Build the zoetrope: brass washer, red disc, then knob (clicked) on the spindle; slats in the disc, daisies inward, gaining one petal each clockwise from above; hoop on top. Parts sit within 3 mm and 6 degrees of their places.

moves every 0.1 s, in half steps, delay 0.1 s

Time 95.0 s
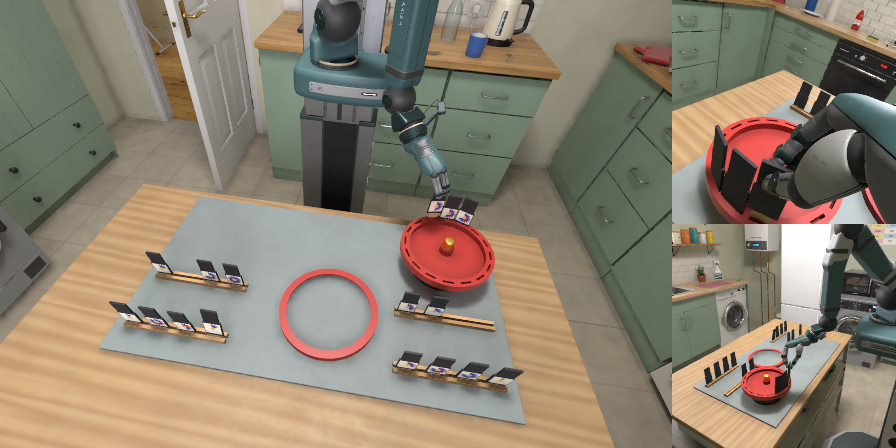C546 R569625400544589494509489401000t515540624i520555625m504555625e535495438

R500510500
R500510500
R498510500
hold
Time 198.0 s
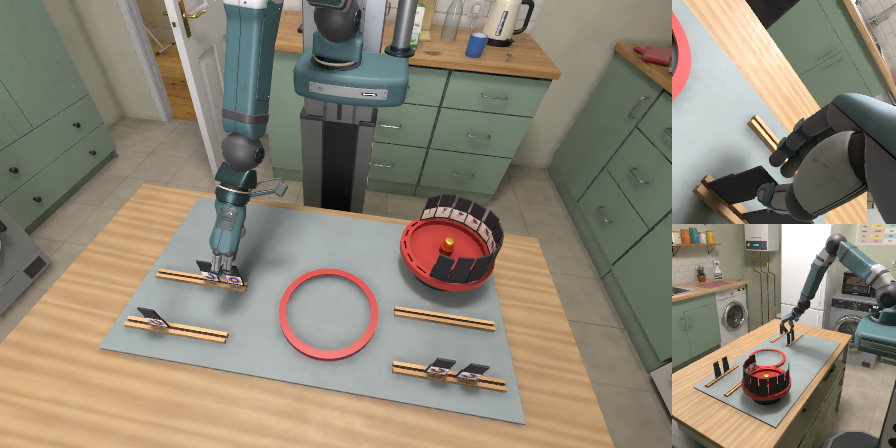C546 R450643354481598503485500401016t515531624i521563625m505562626e477513420

R500526500t500504500m500495499
R500514500t500504500i500496500m500494499
Rt500504500i500496500m500495500
R500500500t500504500i500496500
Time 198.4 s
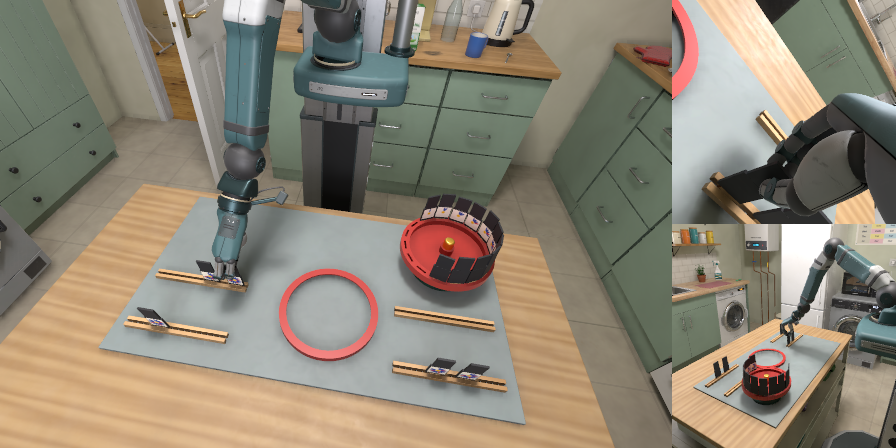C546 R450646354481598503485500401007t515536624i521559625m505556625e476515418

R500498500t500504500i500496500m500496500
R500484500t500499500i500496500m499500500
R504470502500498500500i500496501
R516460507500496500500t500502499i500499500m500499499
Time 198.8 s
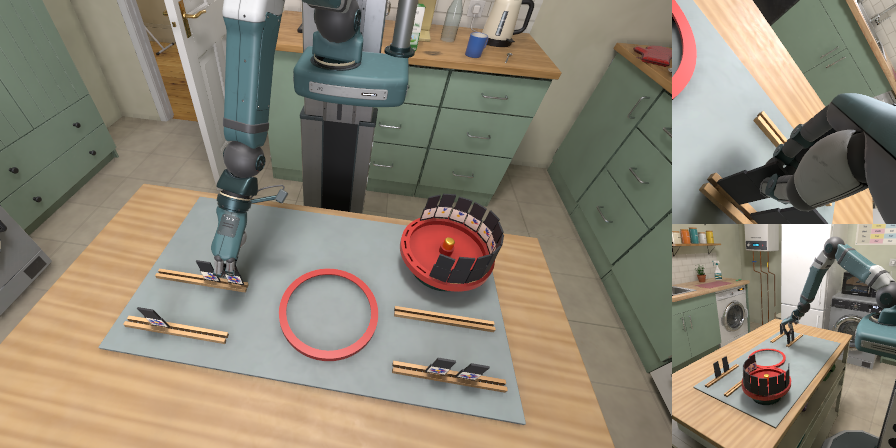C546 R450644354481598503485500401003t515537625i521554625m504554626e476514419

R534458513500494500500t500508498i500498498m500497499
R559460522500490500500t501511497i500495496m501496498
R583462531498486500500t501512496i500495496m500495498
R595466537498484500500
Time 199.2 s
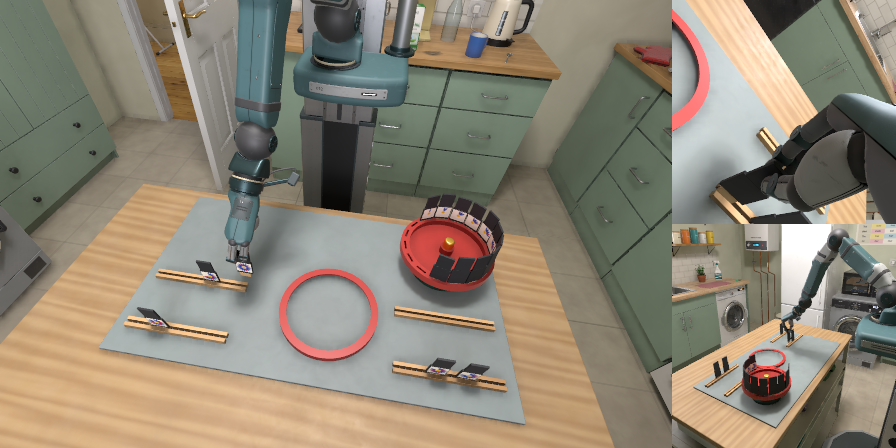C546 R459636358480598501491500400000t515539624i521554625m504554625e481506423

R599470539500482500500t501510497
R601474537500480500500
R603474537500480500500
R603474539500478498500
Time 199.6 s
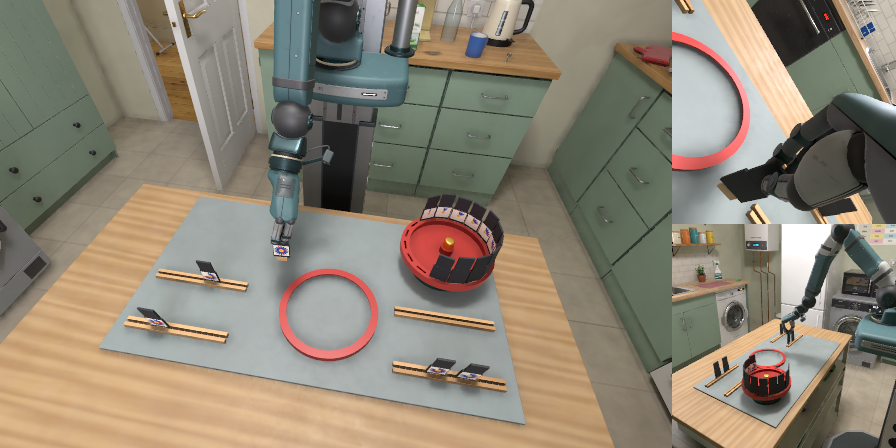C546 R482629366480598497507498400000t516539624i521554625m504553625e494495430

R605476539500478498500
R605476539500476498500
R605476537500476500500
R605476539500474500500
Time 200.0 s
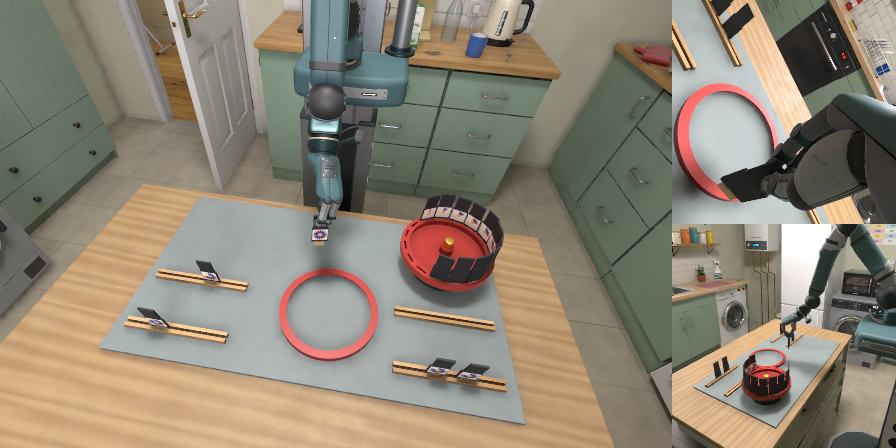C546 R501624373481598493521498402000t516539624i521554625m504553625e501491435

R605476539500474498500
R607476539498472498500
R607476539498472498500
R607476541500472498500
